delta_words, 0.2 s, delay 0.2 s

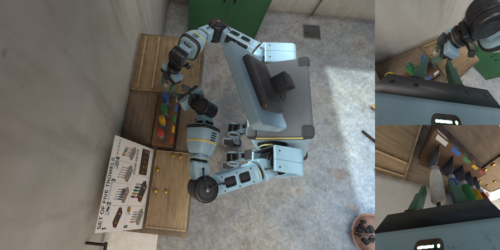R -88 1066 560, -32 91 -27, 64 0 -77, 56. L -18 940 475, -53 53 66, 78 -1 63, 42. Base. Camera 1282, 2 95 31, 100 -2 0

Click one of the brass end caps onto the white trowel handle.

R right 6 up 28 away 4 L left 5 down 19 near 24 tipnear 1 ccw 2 tipright 2 close 3 B500500500
